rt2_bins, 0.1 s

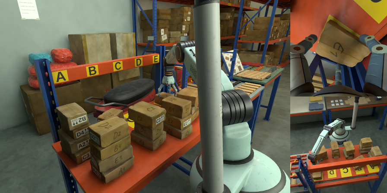R 532 -368 81, 0 0 -100, 100 3 0, 119, tips 0 -68 147, 58 33 147, -59 33 147. Base. Camera -238 573 545, 68 -63 -37, -68 -73 -2

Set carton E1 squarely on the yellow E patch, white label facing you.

0 127 140 138 128 128 140 17 128 128 128 128 128 128 127 129 128 128 128 128
